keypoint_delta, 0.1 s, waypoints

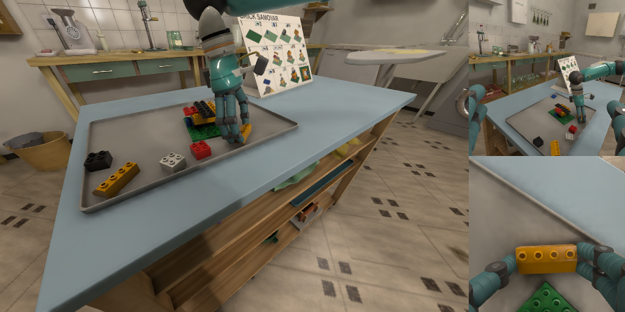R 15 174 328, 26 96 -9, -34 0 -94, 61, tips 0 -40 145, 12 38 147, -12 39 147. L -319 -157 -21, 29 7 95, 96 -4 -29, 126, tips 0 75 145, 12 -74 147, -12 -74 147. Base. Head -46 38. Camera 979, 0 61 79, 100 0 0

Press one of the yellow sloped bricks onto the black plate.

R500500500495500485506500516t500514498i500490499m500491499 L500499500501501499501502501 B500500500 E503498
